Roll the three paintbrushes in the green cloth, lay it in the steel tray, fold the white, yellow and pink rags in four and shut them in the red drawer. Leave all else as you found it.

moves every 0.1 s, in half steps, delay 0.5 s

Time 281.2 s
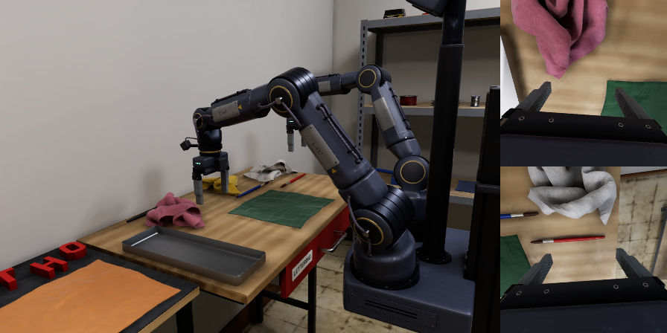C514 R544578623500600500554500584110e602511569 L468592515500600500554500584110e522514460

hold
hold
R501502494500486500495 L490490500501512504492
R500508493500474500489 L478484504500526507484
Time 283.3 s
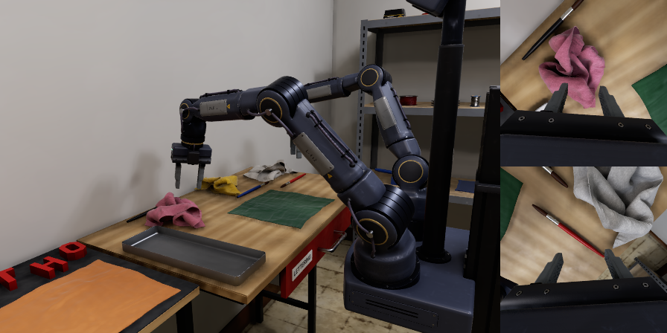C514 R543585619500600500481500598072e604511572 L448584520483598508595514527053e515519461

R500510493500468500494 L470506510495526511497
R500510493500470500500 L468508511495524511500
R500508493500470500495 L467508509497524510500
R499508491500468500500 L465510510497526510500
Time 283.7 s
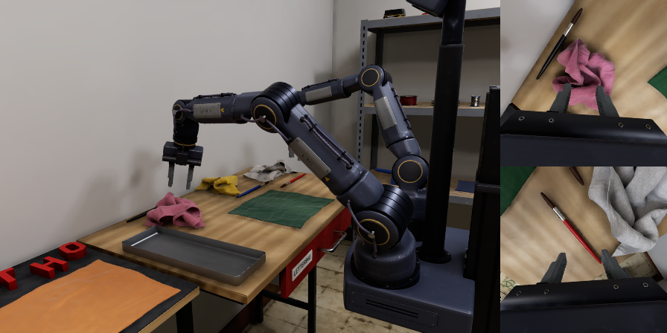C514 R542588618500600500458500591060e605511573 L441584522479597513598521505042e512522462

R500510493500468500494 L465512510497526512495
R501510494500470500500 L468514511497526512500
R500508493500470500500 L468516511497526510497
R501504494500482500500 L465518510497524510500
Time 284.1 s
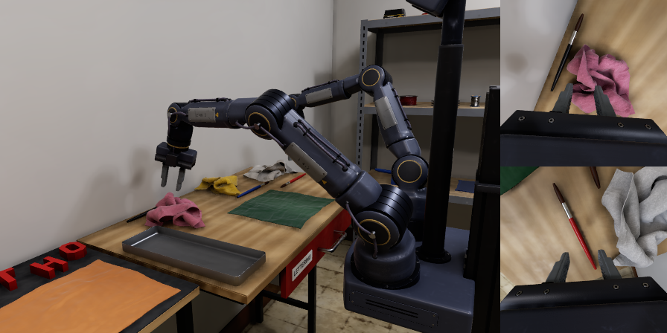C514 R542590617500600500438500578049e605512573 L434586524474595514595528486036e509526464

R500500497 L468516511497522510500
L480510507498514507500
hold
L502498499501500502500
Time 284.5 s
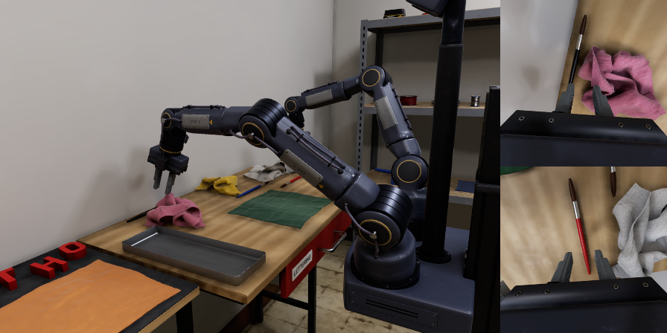C514 R542592615500600500421500561038e606512574 L427589527470594517588535466031e505532467

hold
hold
hold
hold
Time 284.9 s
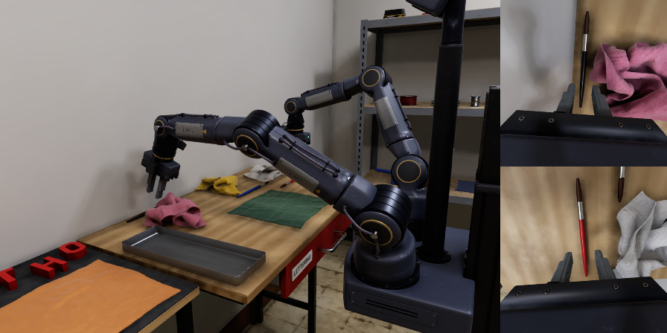C514 R542593615500600500416500555038e606512575 L420592529467592520579538452028e501538469

R503498498 L503496498
hold
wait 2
R502512499 L492512496499500498500
R502526499501500502496 L482526493500498497500
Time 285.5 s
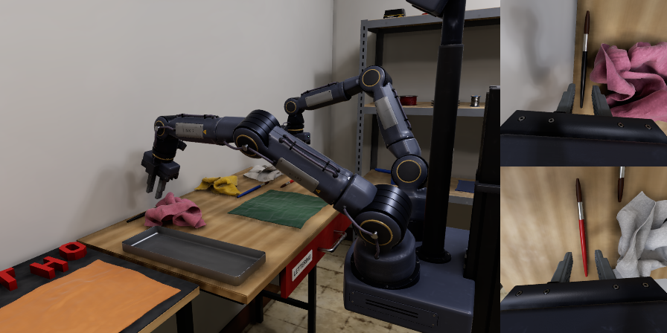C514 R542593615500600500416500555038e606512575 L420592529467592520579539452028e502538469

R502534499 L478532494500498497500
R502530499 L481528494499498498497
R502528499 L485526496498498497500
R502526499 L488524497500496497500
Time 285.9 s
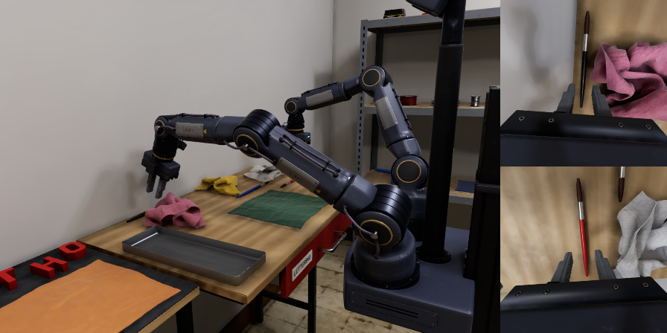C514 R542593615500600500416500555038e606512575 L420592529467592520579539452028e502537469

R502524499 L490522500
R502522499500500500497 L494520502500500500500
R502520499 L497520502
R502518499 L496518501
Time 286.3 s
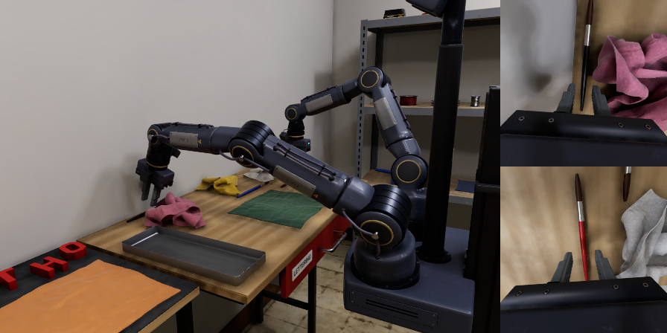C514 R542600615500600500416500555036e605513576 L415599528469593519580537453028e499544471

R502514499 L497512500
R502510499500500500497 L498510501500500500497
L500508500
R502500499500500500497
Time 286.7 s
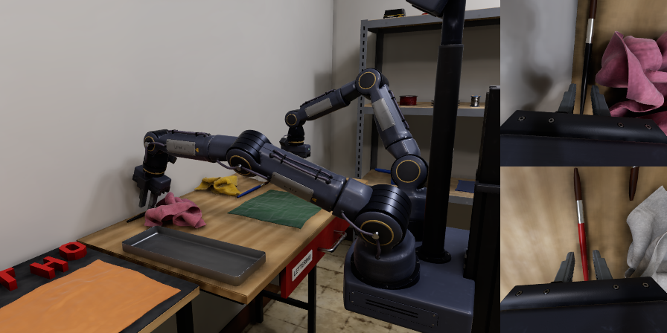C514 R542606615500600500416500555031e603515577 L413605529470593519581536454025e496551474

L500504500501500502497
R499498498500500500497
L502504499500500500497
R502498499500498500497
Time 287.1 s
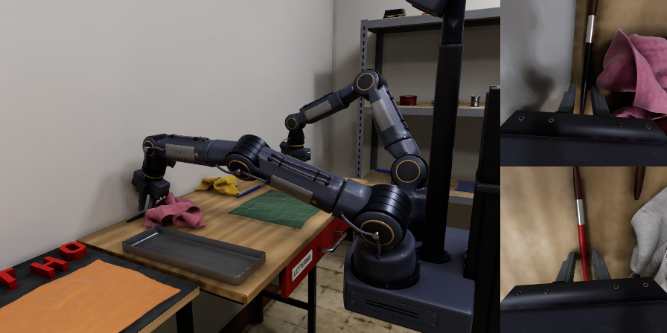C514 R542609615500600500416500555028e602515578 L412607529470594518581535454022e496554476

R502498499 L502502499500500500497
R502498499500500500497
L500502500500500500497
R502498499500500500497
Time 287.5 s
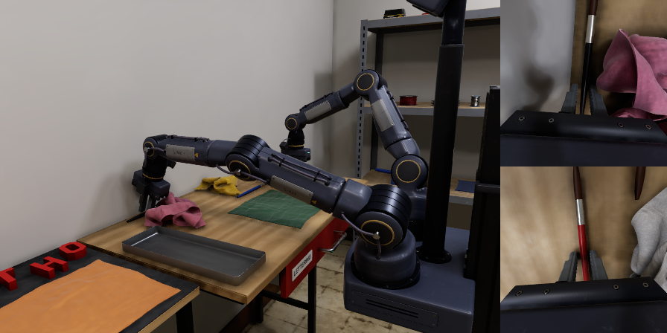C514 R542609615500600500416500555022e602515578 L412607529469593518581536454016e496554475

L502502499500500500497
R502498499500500500497
hold
R502498499501500502497
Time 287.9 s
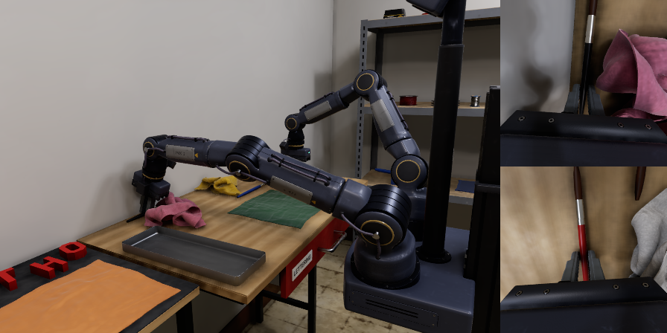C514 R542609615500600500416500554016e602516578 L412608529469593518581536454012e496554476

hold
hold
hold
R500478497 L503498498
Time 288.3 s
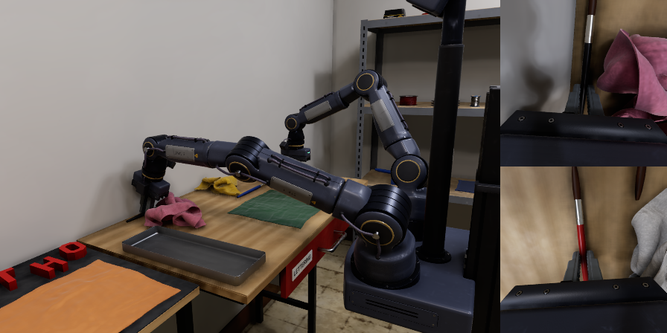C514 R542609615500600500416500554011e602516578 L412608529469593518581536454012e496554476

R501460494 L505496496
R501456492 L506490495
R501466487 L506484495
R497478482 L509480496
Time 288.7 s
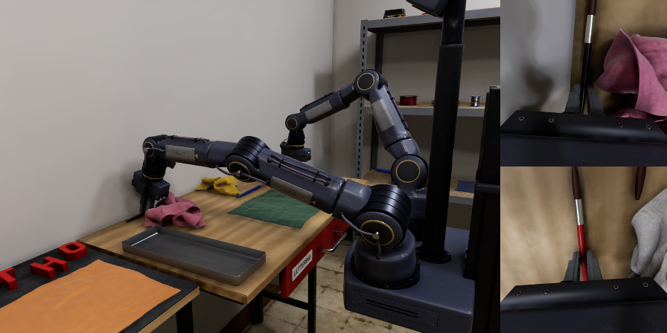C514 R542609615499600500416500554011e603515578 L412608529469593518581536454012e496554476

R494490475 L511478495
R487494462 L510468493501500502497
R479494451 L511460495
R475494442 L514450495
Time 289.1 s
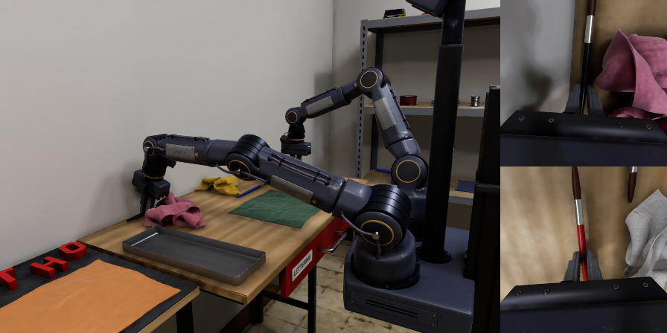C514 R542601614499600500416499554011e605514576 L412606529470594518581535454011e496553475

R472494434 L515448494
R472494431 L517456493500500500497
R483498456 L512478496
R494498485
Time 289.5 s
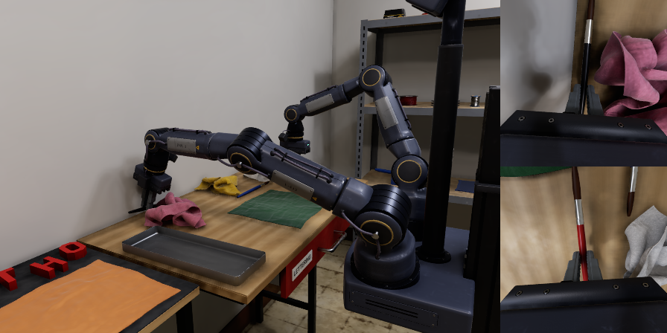C514 R540599607499600500416499554011e605512574 L414601528469593518581536454011e497549473

hold
R500498497 L502498499500500500509
R489500471 L498510497
R472500438 L492526493500500500517
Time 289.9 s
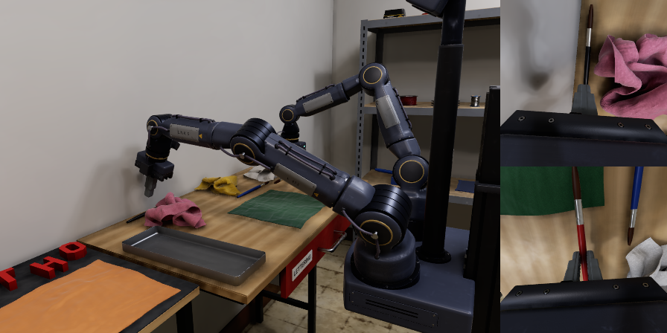C514 R533598593500600500416499554011e603510570 L417591527469593518581536454000e500542472

R465498422 L489532491
R465498422 L490530493500500500509
R468500429 L492526496
R469500434 L490524497
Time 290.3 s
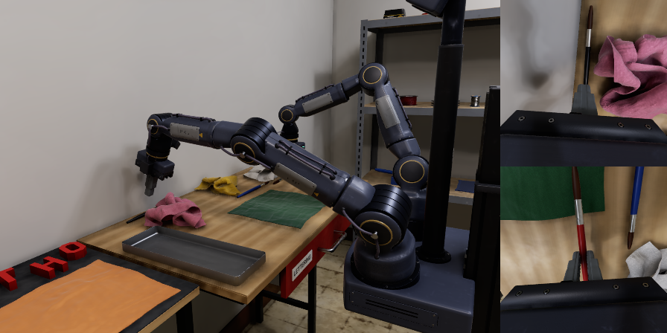C514 R532598591499600500416499554011e602510569 L417592527469593518581536454003e499543472

R468500436500498500500 L492524499
R472498441 L493522500
R474500444 L494520502
R476500450 L494518502
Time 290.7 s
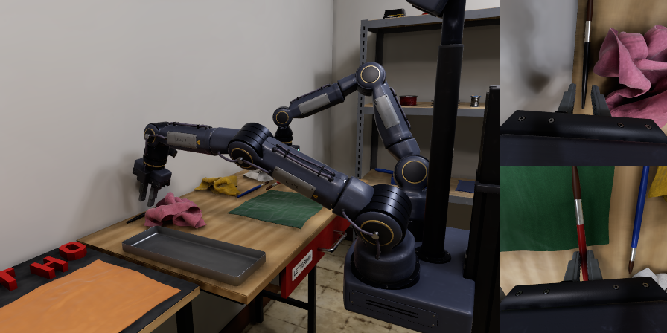C514 R525598576500600500416500554011e598510566 L414598526469593518581536454026e498545472

R477506455 L496514501
R477512455 L497510500500500500497
R482520461 L502506499498500497500
R487524472 L506504495497500492500
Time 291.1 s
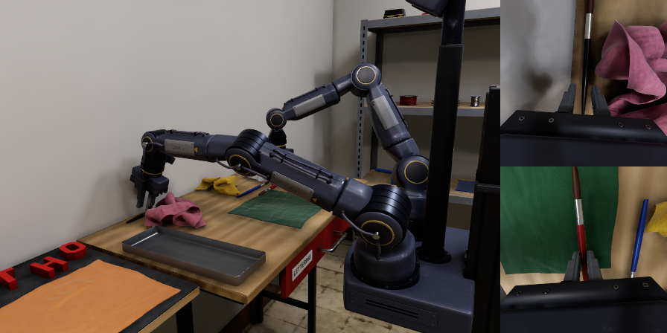C514 R518599563500600500416500554011e592510563 L412604526469593518581536454026e496549473

R492526486 L511502495496500491497
R498526494 L514502492493500490500
R503520500 L519502491494498492500
R503516500 L521502492496498491500e503518510
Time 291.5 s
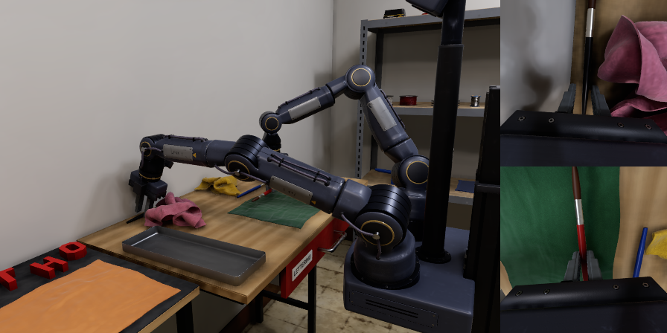C514 R513602552500600500416500554011e585512559 L410607526470594518582535454023e495555475

R502508499 L521502487496498491500e502512503
L519504489495498494500
L516504491496500495497e498500501
L511504495498500497500
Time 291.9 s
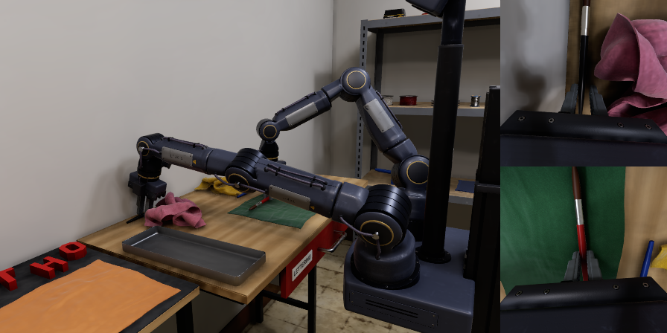C514 R511607550500600500416500554011e582514558 L412608525476596515584528453020e495562480

L504504499
L503502500500500500497
L503502500500500500497
R502500499500500500507
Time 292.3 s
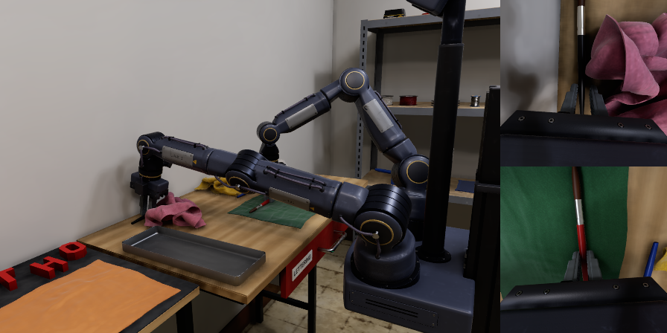C514 R511608550500600500416500554011e581514558 L415608523481598512586522454020e495564481

L503502500500500500497
hold
L503500500500500500497
hold
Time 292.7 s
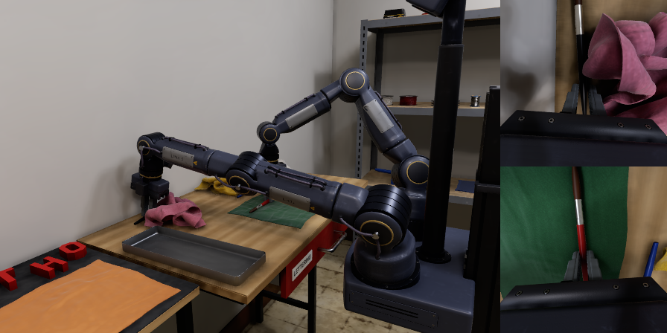C514 R511608550500600500416500554011e581514558 L416608523482598511586521453014e495565482

hold
R503498500
hold
hold
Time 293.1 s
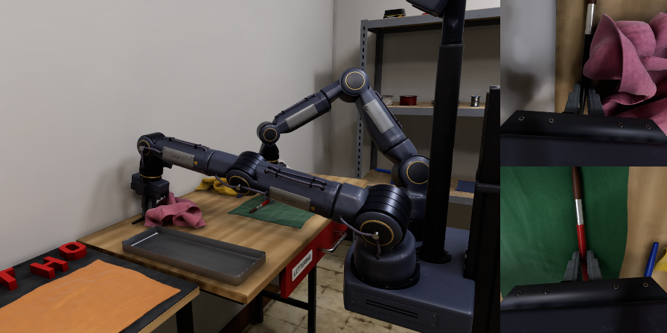C514 R511608550500600500416500554018e581514558 L416608523482598511586521453012e495565482

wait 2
R500482500 L500498500502500503500e497474485
R500466500 L497494502504502505500e500460470
R502460499 L496490501505502506500e500460470
R503466500500500500503 L498484501506502508500e502460479
R498470511 L500482500503502508500e506466478
R493474525500502500505 L503480500503500508500e504470482
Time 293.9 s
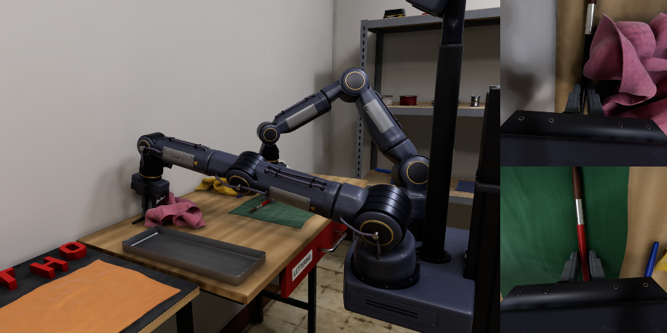C514 R512608550500600500416500554018e581514558 L416608523482598511586521453012e495565482

R489476543 L503476500505500506500
R484478556500502500500 L506474498
R479478567500502500500 L506466498502500503500
R481484569500502500505 L504464499504500505500
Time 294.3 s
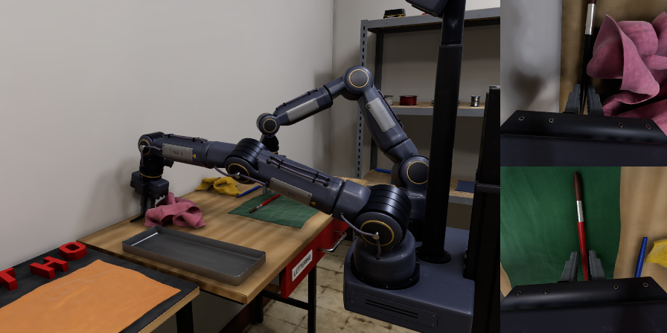C514 R511601550500600500416500554018e584513558 L414606524477596514584527453012e495556476

R480488564 L506462498
R480492557500502500500 L509462499502500503500
R481496549 L509466499501500504500
R485500541 L508472497501500504500
